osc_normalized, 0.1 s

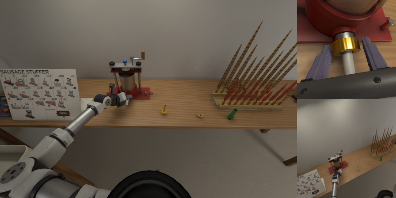R 829 153 39, 71 -38 -60, 0 -85 53, 52. Base. Camera 251 1 609, 71 1 -70, 1 -100 0

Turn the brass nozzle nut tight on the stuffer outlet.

[0.000, 0.003, -0.001, -0.158, 0.000, 0.000, 0.78, 0.000, 0.000, 0.000]
